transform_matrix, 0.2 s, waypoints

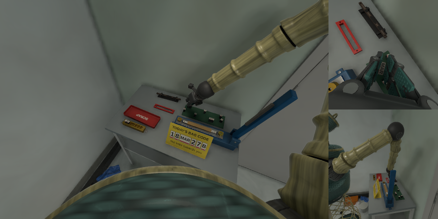R 721 -199 110, 48 14 -86, 27 -96 0, 14. Base. Head -2 49. Camera 128 -3 731, 65 -3 -76, -4 -100 0
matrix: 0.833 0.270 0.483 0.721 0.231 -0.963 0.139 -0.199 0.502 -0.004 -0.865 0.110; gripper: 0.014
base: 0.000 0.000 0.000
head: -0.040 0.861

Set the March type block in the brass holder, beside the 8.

matrix: 0.802 0.378 0.464 0.709 0.324 -0.926 0.193 -0.149 0.502 -0.004 -0.865 0.116; gripper: 0.009
head: -0.038 0.860
